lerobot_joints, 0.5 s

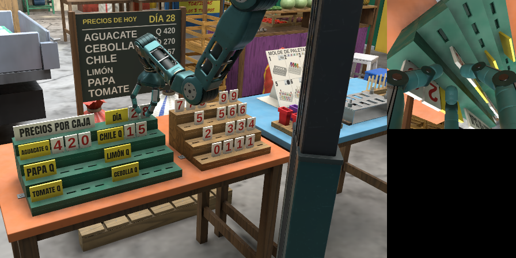R joints 34 24 94 -25 -106 -110, 440 -255 197, 17 20 -96, 36 90 25, 29, tips 0 -23 152, 19 11 152, -20 11 152. Torso joints 808. Base. Camera 60 1063 709, 14 -91 -39, -99 -16 2
{"j1.pos": 34.5, "j2.pos": 24.3, "j3.pos": 93.7, "j4.pos": -25.1, "j5.pos": -106.4, "j6.pos": -110.0, "grip.pos": 19, "thumb_x.pos": 0.0, "thumb_y.pos": -22.5, "thumb_z.pos": 152.2, "index_x.pos": 19.4, "index_y.pos": 11.2, "index_z.pos": 152.1, "middle_x.pos": -19.8, "middle_y.pos": 11.4, "middle_z.pos": 152.0, "t1.pos": 808.3, "forward.pos": 0.0, "left.pos": 0.0, "turn_left.pos": 0.0}

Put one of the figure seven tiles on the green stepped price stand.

{"j1.pos": 48.7, "j2.pos": 30.9, "j3.pos": 98.5, "j4.pos": -21.9, "j5.pos": -109.7, "j6.pos": -126.5, "grip.pos": 19, "thumb_x.pos": 0.0, "thumb_y.pos": -22.3, "thumb_z.pos": 152.1, "index_x.pos": 19.3, "index_y.pos": 11.1, "index_z.pos": 152.7, "middle_x.pos": -19.9, "middle_y.pos": 10.8, "middle_z.pos": 152.0, "t1.pos": 808.3, "forward.pos": 0.0, "left.pos": 0.0, "turn_left.pos": 0.0}
